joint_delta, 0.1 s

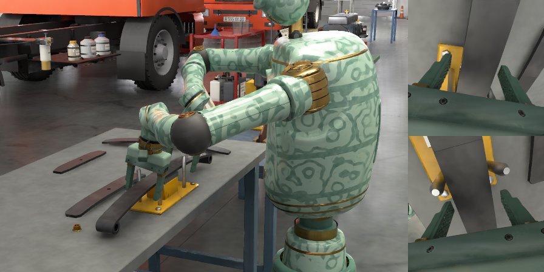R joints 98 29 -109 123 -142 96 -1, 407 -107 68, 21 -7 -97, 92 -34 22, 76. L joints 83 37 -89 108 94 -94 -7, 489 128 61, 20 -6 -98, 93 -31 21, 76. Torso joints 304. Base. Camera 234 1692 619, 5 -97 -25, -100 -6 0

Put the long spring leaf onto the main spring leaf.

R507501504505508505497500 L502501500501505498500500 B500500500
